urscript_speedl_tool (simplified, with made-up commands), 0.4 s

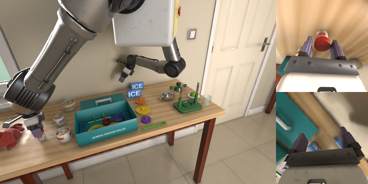R -135 432 1077, -51 85 16, 24 -3 97, 94. L -545 510 590, 0 100 1, -48 -1 88, 53. Base. Camera 568, -2 46 89, 100 5 0

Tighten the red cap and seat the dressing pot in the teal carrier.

right: speedl(in_tool([0.000, 0.000, 0.000, 0.00, 0.00, 0.00]), a=5)
right: rq_move(0)
left: speedl(in_tool([0.000, 0.001, 0.001, 0.02, 0.00, -2.00]), a=5)
left: rq_move(111)
set_base([0.000, 0.000, 0.000])
